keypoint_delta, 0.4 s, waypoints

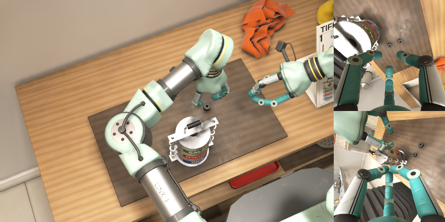R 215 949 502, -81 58 -11, 57 82 8, 3, tips 0 -10 147, 8 5 146, -9 5 147. L 86 998 526, -1 100 2, -39 -2 92, 36, tips 0 27 147, 22 -13 146, -22 -13 147. Base. Camera 1205, -2 90 43, 100 3 0

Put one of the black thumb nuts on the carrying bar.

R500500500497496499502503499t500500500i500500500m500500500 L517634556498502499508500493t500500500i500500500m500500500 B500500500
